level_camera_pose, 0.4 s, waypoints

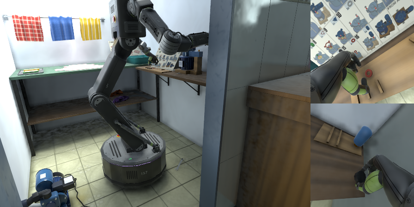R 410 188 1136, 0 100 1, 99 0 15, 18, tips 15 23 124, 15 68 125, 7 45 63, -10 42 56, -22 42 51. L -26 234 1906, -1 100 1, -86 0 -51, 23, tips 16 -21 106, 17 -73 107, 6 -44 74, -10 -41 66, -21 -39 60. Base. Camera 1027, -1 32 95, 100 3 0
R602547534500600501599500515018t500500500i500500500m500500500r500500500l500500500 L493559726499600501414500449023t500500500i500500500m500500500r500500500l500500500 B500500500

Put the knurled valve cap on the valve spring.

R597517558500600501579500561003t501513497i502488497r499500501l501499501 L493559727
